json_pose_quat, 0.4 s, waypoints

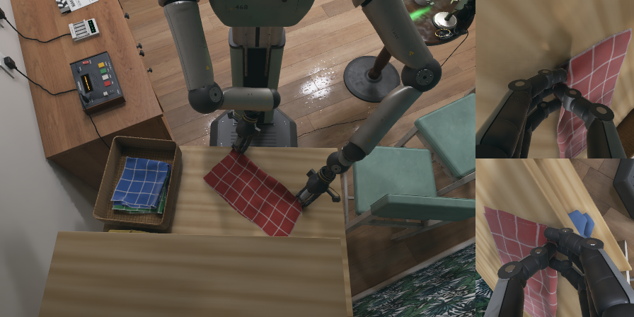R 319 -71 765, 42 -29 -86, -71 49 -51, 0, tips 0 -7 145, 23 -4 144, 0 9 149, -23 -4 144. L 535 181 766, 31 -39 -87, 55 -68 50, 0, tips 0 10 145, 23 5 144, 0 -7 149, -23 4 144. Base. Camera 871 -33 2008, -38 -3 -93, -2 100 -3
{"right": {"position": [0.319, -0.071, 0.765], "rotation": [0.122, -0.449, 0.854, -0.231], "gripper": 0.000, "thumb": [0.000, -0.007, 0.145], "index": [0.023, -0.004, 0.144], "middle": [0.000, 0.009, 0.149], "ring": [-0.023, -0.004, 0.144]}, "left": {"position": [0.535, 0.181, 0.766], "rotation": [0.242, 0.911, 0.322, 0.086], "gripper": 0.000, "thumb": [0.000, 0.010, 0.145], "index": [0.023, 0.005, 0.144], "middle": [0.000, -0.007, 0.149], "ring": [-0.023, 0.004, 0.144]}, "base": [0.000, 0.000, 0.000]}

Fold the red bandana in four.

{"right": {"position": [0.319, -0.073, 0.764], "rotation": [0.122, -0.450, 0.854, -0.231], "thumb": [0.000, 0.002, 0.140], "middle": [0.000, -0.003, 0.144], "ring": [-0.023, -0.005, 0.144]}, "left": {"position": [0.536, 0.179, 0.766], "thumb": [0.000, 0.000, 0.140], "middle": [0.000, 0.005, 0.144]}}
